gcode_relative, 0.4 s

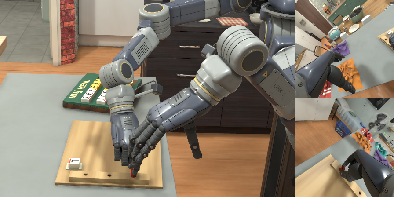R 451 279 48, -1 1 -100, -19 98 1, 3, tips 15 33 125, 16 58 127, 7 44 74, -10 40 66, -21 39 60. L 428 549 248, 0 0 -100, -100 0 0, 96, tips 15 12 123, 21 -106 124, 4 -106 125, -13 -107 122, -28 -104 102. Base. Camera 596 1319 716, -15 -90 -41, -99 14 5

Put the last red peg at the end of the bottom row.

T1 G91 G1 X0.0 Y-0.1 Z10.0 A0.0 B0.0 C0.0 S0.0
T1 M100 (thumb) 0.3 11.1 -3.2
T1 M100 (index) 1.3 -8.9 -2.5
T1 M100 (middle) 0.1 0.1 -4.4
T1 M100 (ring) 0.1 -0.1 -4.9
T1 M100 (little) 0.7 1.0 -4.6
